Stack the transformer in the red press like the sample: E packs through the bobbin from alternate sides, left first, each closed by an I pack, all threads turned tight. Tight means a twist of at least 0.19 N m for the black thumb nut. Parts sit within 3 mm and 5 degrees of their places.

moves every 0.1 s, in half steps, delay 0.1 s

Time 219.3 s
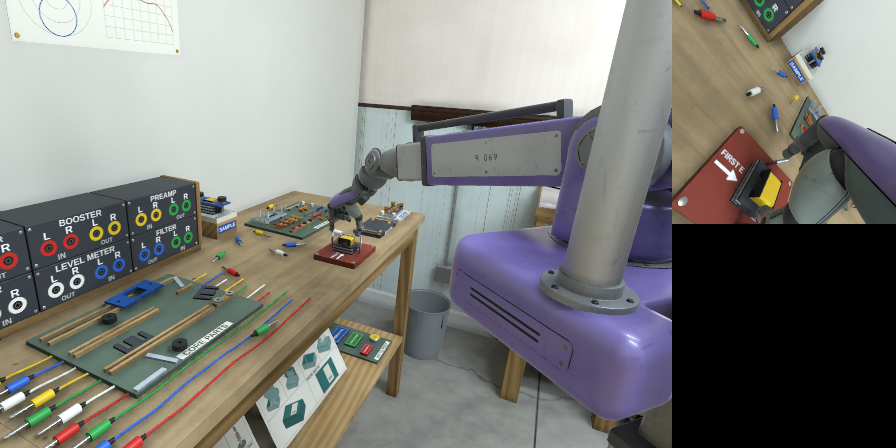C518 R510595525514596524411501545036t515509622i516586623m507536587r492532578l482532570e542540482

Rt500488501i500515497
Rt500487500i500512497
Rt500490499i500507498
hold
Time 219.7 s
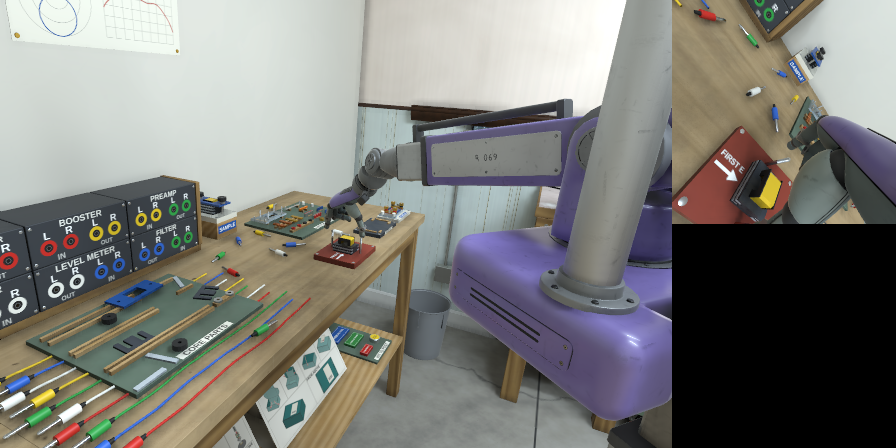C518 R510595525514596524411501545060t515494623i515602619m507536587r492532578l482532570e542540482

hold
hold
R488488490500494500500t500503500i500497501
R468478477498488501500t500507500i500494502
R441478460496478501500t500510500i500491503
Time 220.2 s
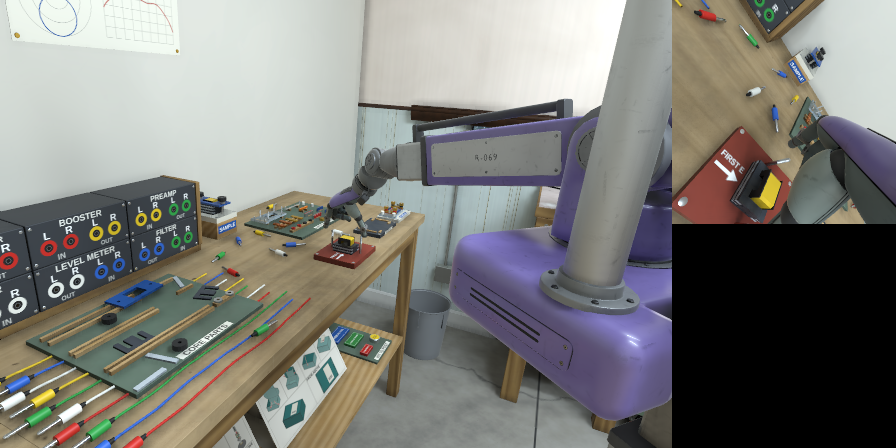C518 R510595525514596525410502544063t515491622i515603619m507536587r492532578l482532570e542539482

R420486450497472503500t500511500i500490502
R409492444497468503500t500510497i499490497
R404496441496466501500t500511490i500490491
R403498439494464502500t500510487i500490486
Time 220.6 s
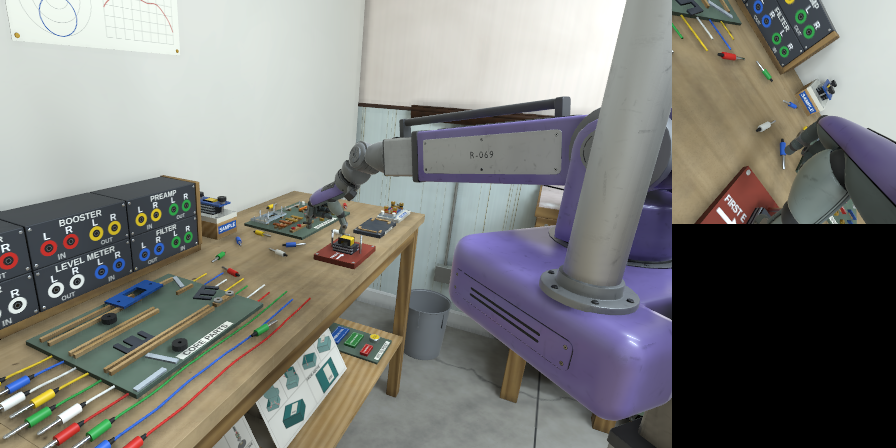C518 R495592516509596525404501529044t515504621i515590621m507536587r492532578l482532570e533537479

R403498438494464502500t501509488i502490487
R403498439494464502500t501508492i501490492
R403498439494464500500t501509495i501490497
R404498441494464500500t501510497i501491499
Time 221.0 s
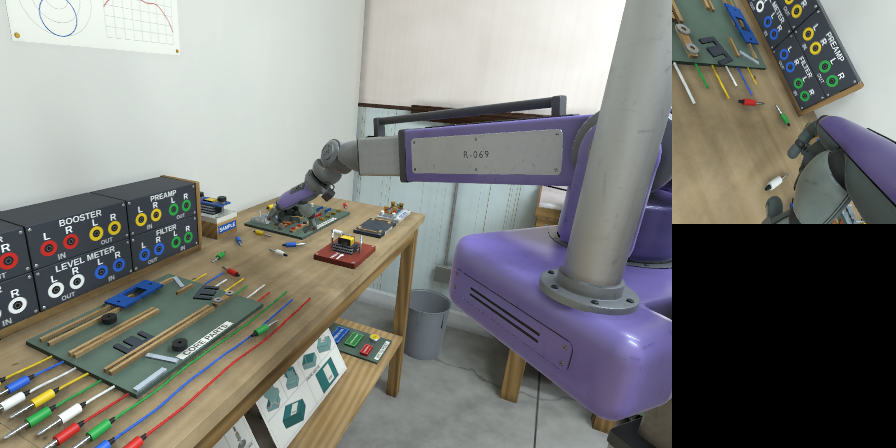C518 R475592505503597523400502505024t516517607i516577606m507536587r492532578l482532570e518537477

R404498441494466502500t501510498i501490499
R402498440494466502500t501510499i501495500
R404498441494466500500i501495500
R403498439496464499500t500500499i501496498m500500499r500499498l501500500
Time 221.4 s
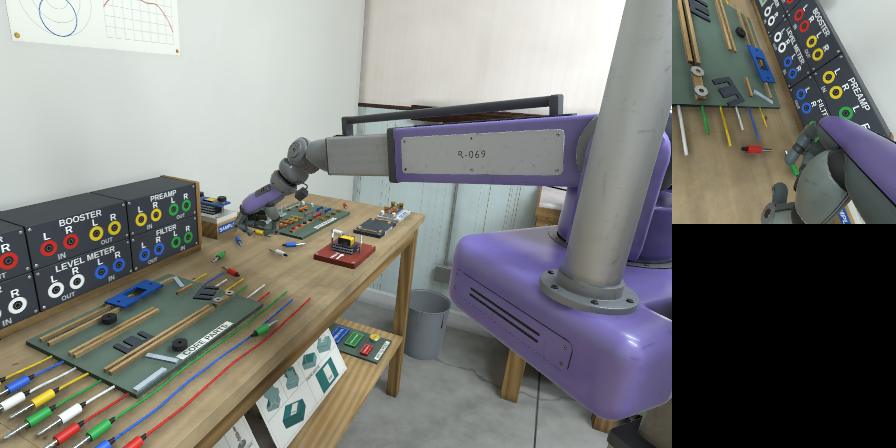C518 R455592493498598520402502481007t517529604i518565605m507536587r492532578l482532570e502537476

R404498441496464499500t500495500i500499500m499500500r500500499l500501501
R404500441496466499500t500498500i499500500
R405502443494466500500t500503501i500500501m500500501
R412514445496468499500t500504500
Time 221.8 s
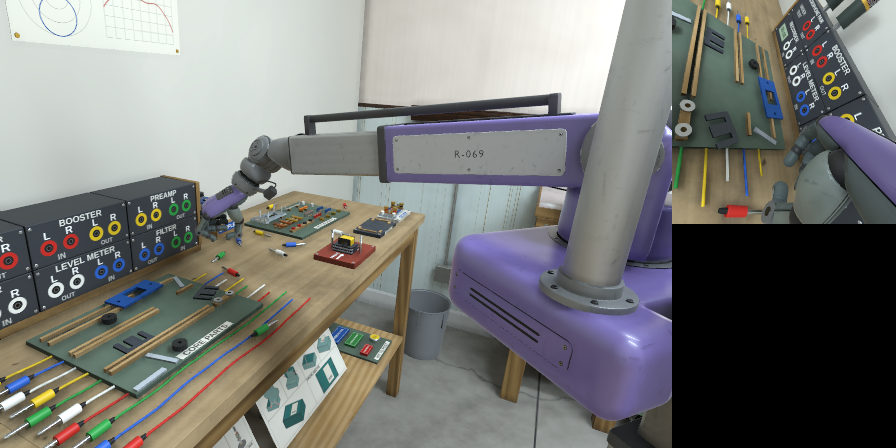C518 R436592482495598517409502458006t518528604i518563605m506536586r492532578l482532570e482537474

R425528453496472499500t500505498i501494497m500500498r500499498l501500499
R445546465497480499500t500501500i499500500m500501500r499500500l501500500
R464556477497486499500i500502500
R483554489m500500501l500500501
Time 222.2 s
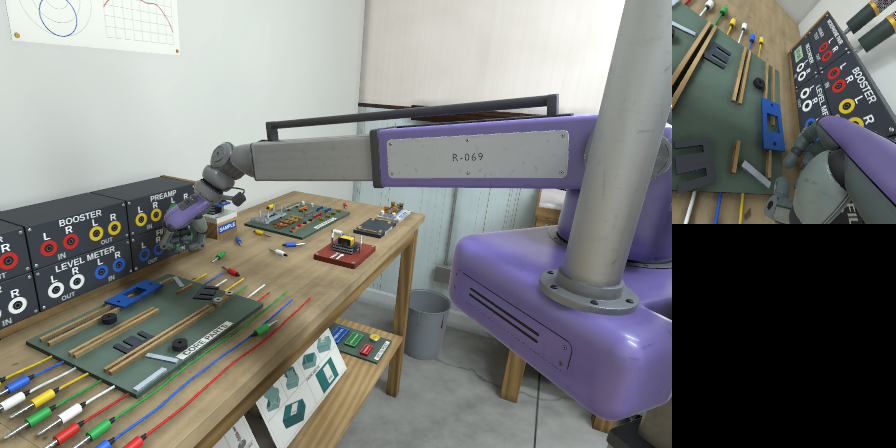C518 R420597473494599513419502442000t518533603i519560603m506536586r491531578l482532570e465542473

R494546496
R501528497
hold
hold
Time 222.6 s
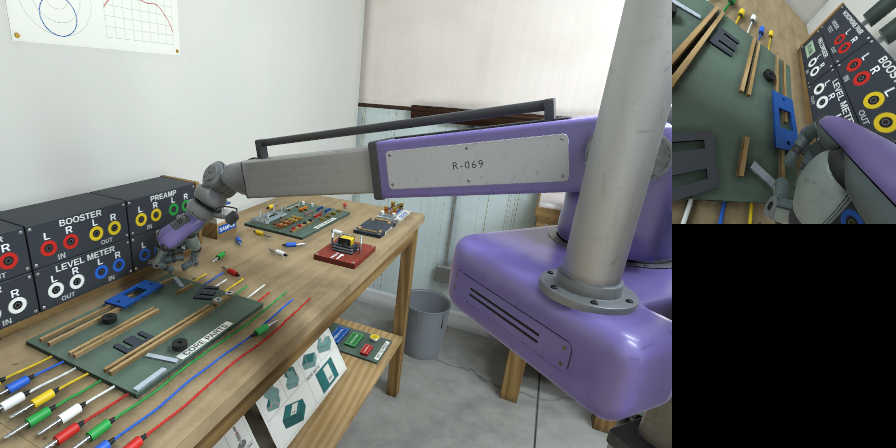C518 R417607471494599512421502439002t518532604i519563604m506536587r491532578l481532570e461551473

hold
hold
hold
R503496501
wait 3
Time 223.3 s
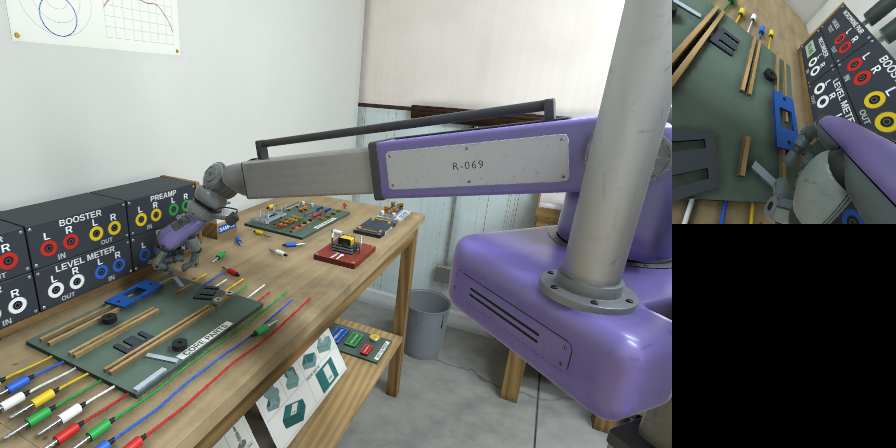C518 R417607472493599512421502439002t518532604i519563604m506536587r491532578l481532570e462551473

R499510498495500493500
R499526498493502486500
R499534498491504480500
R500530500491504482500
R500516500495502487500
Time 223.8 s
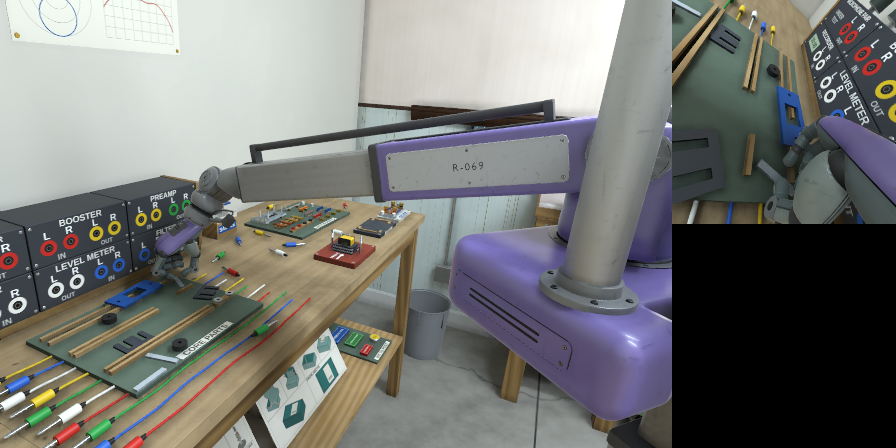C518 R417611471501600508420506440002t518532604i519563604m506536587r491532578l481532570e458554474

R502506499
Ri499500501
Rt500502500i499499501
Rt500505500i500496500
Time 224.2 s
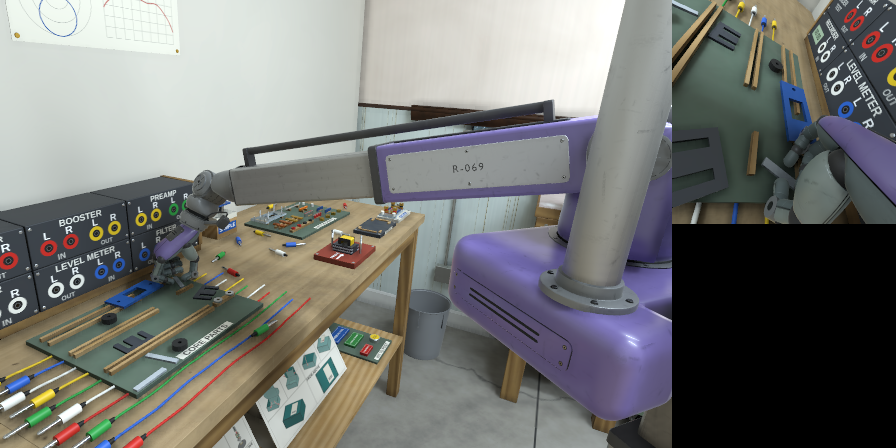C518 R417614471507600505420509441002t518532604i518563604m506536587r491532578l481532570e455555475

hold
Ri501496500
R503498501t500502500i501496500
Ri501496499
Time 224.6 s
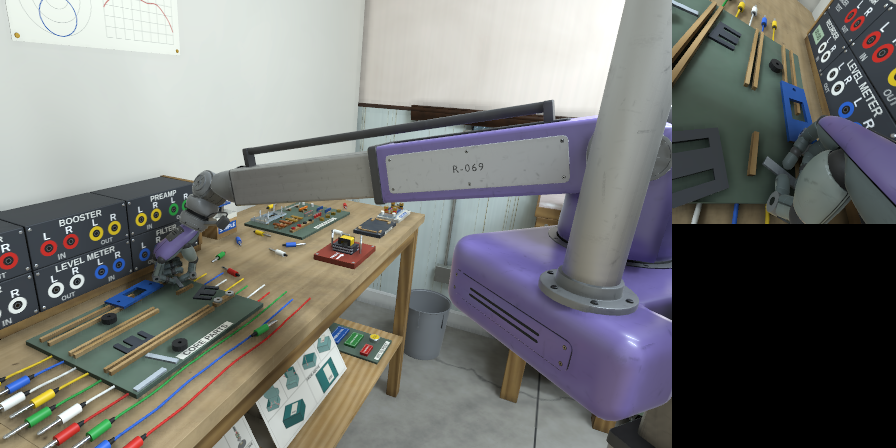C518 R417614471507600505420509441000t518537604i519559604m506536587r491532578l481532570e455555475

Rt500502500i500496499
Rt500499499i500499499r501499499l501500500
Rt500502497i500497498m500499496r501499496l502499497
Rm500498496l502499496
R502496499t501504498i501496498m500498496r500499496
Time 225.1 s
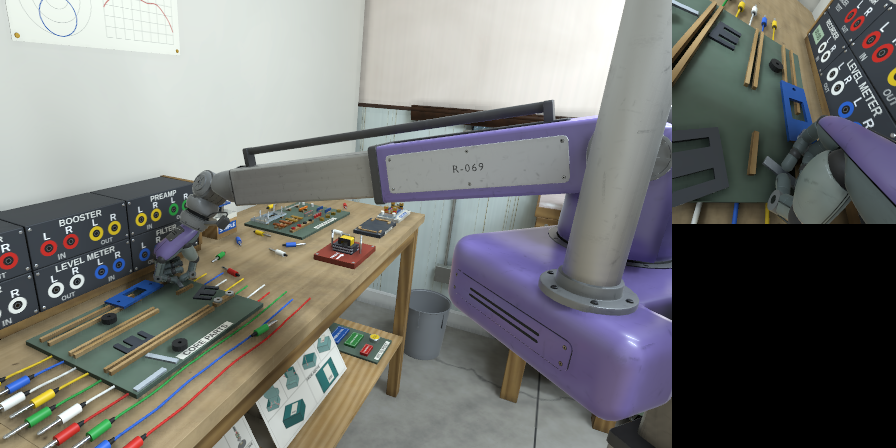C518 R417614471507600506420509441000t518537604i519556603m506536586r492531577l482532570e455555475

R502488499m500498496r500499496l502499496
R502478499m500498496r500499496l501499496
R502472499t500504498m500499496r500499496l501500496
R502470499m500499496r500499496l501500497
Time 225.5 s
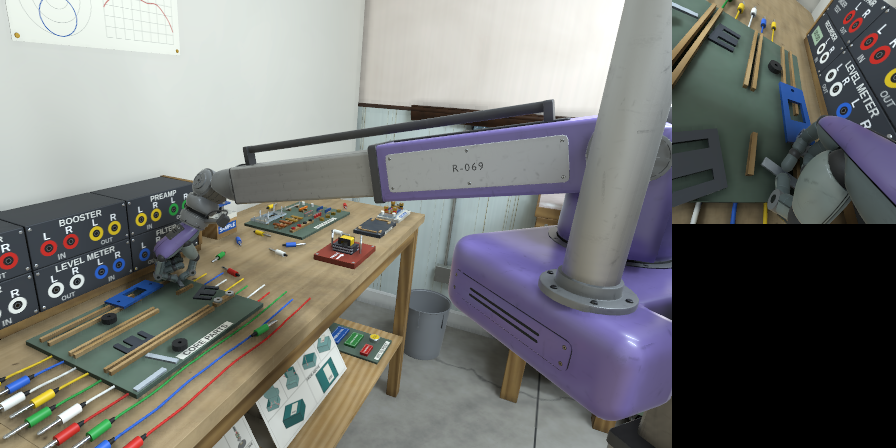C518 R417612471507600506420509441000t518537604i520555603m506533580r492530573l483530564e455554475

R502472499t500504497i500497499m500499496r500499496l501500498
R502474499m500499496r500499496l501500498
hold
R502492499
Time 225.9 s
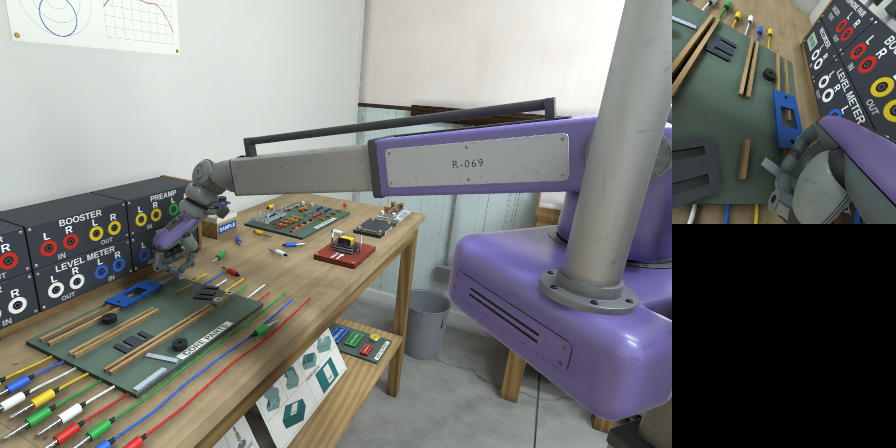C518 R417607471507600506420509441000t518537604i519555603m507532575r492529569l483530560e455549475

Rm500501498r500500497l500501500
hold
hold
R517496483498502501500
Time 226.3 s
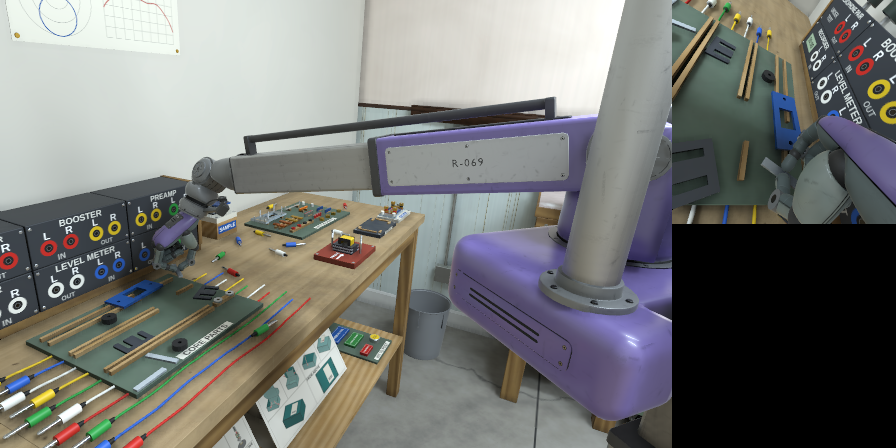C518 R417607471507600506420509441000t518538604i519555603m507533573r492529566l483531559e455549475

R534496464
R555498442499504498500
R568498429499504498500
R575498419499504498500
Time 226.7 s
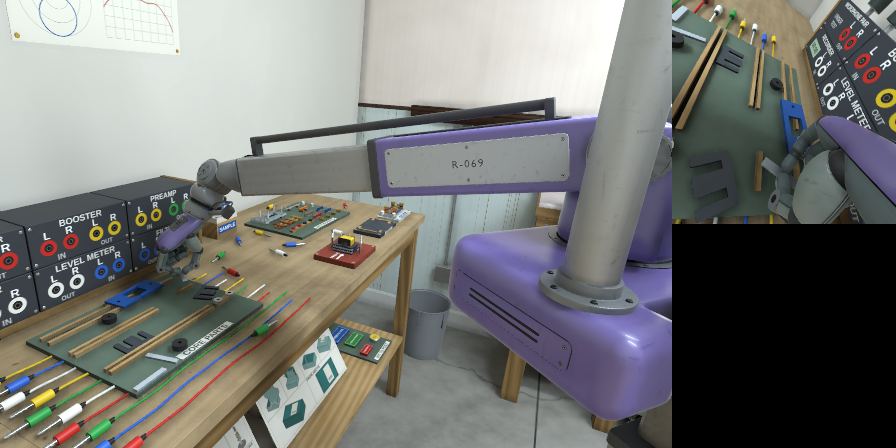C518 R422606465507600505419509442000t518538604i519555603m507533572r492529566l483531559e460549470

R574498418497504499500
R571500421497504497500
R561502433497504497500
R541510455
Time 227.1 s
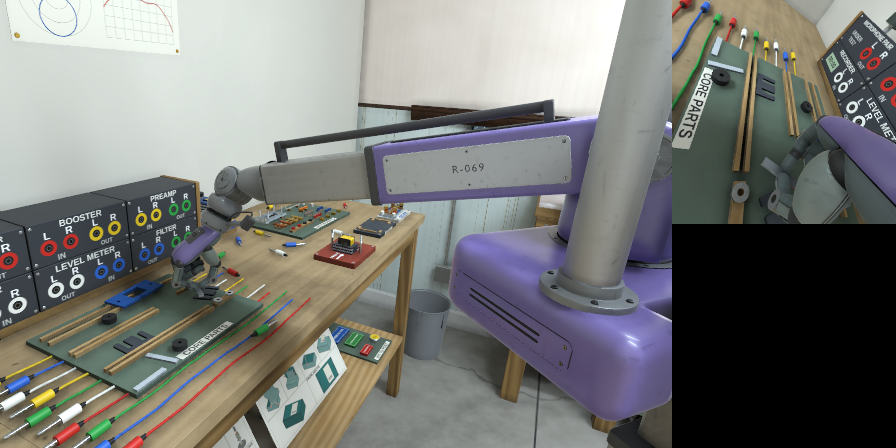C518 R436607449509600504417509444000t518538604i519555603m507533572r492529566l483531559e475548454

R525518474
R512522491
R506520498t500503498i501497498
Rt500501499i500499499r500500499
